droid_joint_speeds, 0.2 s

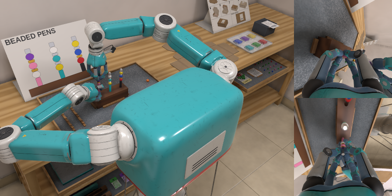R joints 110 21 -79 71 107 -91 -64, 468 34 178, 0 -1 -100, -73 69 -1, 7, tips 0 -11 124, 11 0 123, 0 10 123, -10 0 123. L joints 63 55 -62 122 -126 37 72, 466 42 103, 40 -75 -53, 81 1 59, 7, tips 0 9 123, 8 0 122, 0 -11 122, -17 0 123. Torso joints 338. Base. Camera -418 564 930, 56 -52 -65, -65 -76 6

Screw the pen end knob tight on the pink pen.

[0.00, 0.00, 0.00, 0.00, 0.00, 0.00, 0.00, 1.00, 0.000, 0.000, 0.000, 0.000, 0.000, 0.000, 0.000, 0.000, 0.000, 0.000, 0.000, 0.000, 0.00, 0.00, 0.00, 0.00, 0.00, 0.00, 0.00, 1.00, 0.000, 0.032, 0.019, 0.020, -0.010, 0.014, -0.005, -0.005, 0.001, -0.050, -0.005, 0.027, 0.000, 0.000, 0.000, 0.00]
